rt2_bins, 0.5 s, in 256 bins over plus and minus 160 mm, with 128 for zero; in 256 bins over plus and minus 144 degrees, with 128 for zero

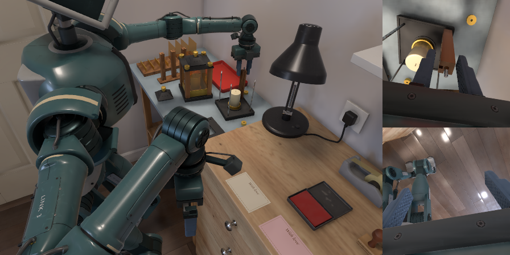R 269 -349 1076, 0 -1 -100, 0 -100 1, 110. L 598 378 932, 0 -4 -100, 99 16 -1, 32. Base. Camera 235 -692 1597, 9 74 -67, 99 -13 0

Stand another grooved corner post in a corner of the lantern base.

0 128 128 128 128 128 128 0 127 131 149 128 128 128 180 128 128 128
